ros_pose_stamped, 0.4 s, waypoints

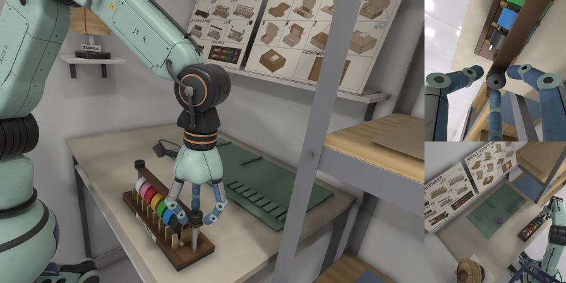R 248 -386 121, 0 0 -100, 100 -8 0, 37, tips 0 -27 147, 23 13 147, -23 13 147. Base. Camera -11 -727 450, 60 71 -37, 78 -62 8
pose: {position: {x: 0.2482, y: -0.3865, z: 0.1208}, orientation: {x: 0.734, y: 0.679, z: 0.001, w: 0.003}}
gripper: {position: 0.0372}
thumb: {thumb_x: 0.0000, thumb_y: -0.0268, thumb_z: 0.1467}
index: {index_x: 0.0230, index_y: 0.0134, index_z: 0.1469}
middle: {middle_x: -0.0228, middle_y: 0.0133, middle_z: 0.1466}
base: {forward: 0.0000, left: 0.0000, turn_left: 0.000}

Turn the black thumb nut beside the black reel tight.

pose: {position: {x: 0.2490, y: -0.3866, z: 0.1210}, orientation: {x: 0.333, y: 0.943, z: -0.002, w: 0.004}}
gripper: {position: 0.0316}
thumb: {thumb_x: 0.0000, thumb_y: -0.0218, thumb_z: 0.1467}
index: {index_x: 0.0180, index_y: 0.0104, index_z: 0.1470}
middle: {middle_x: -0.0188, middle_y: 0.0103, middle_z: 0.1467}
base: {forward: 0.0000, left: -0.0001, turn_left: 0.000}
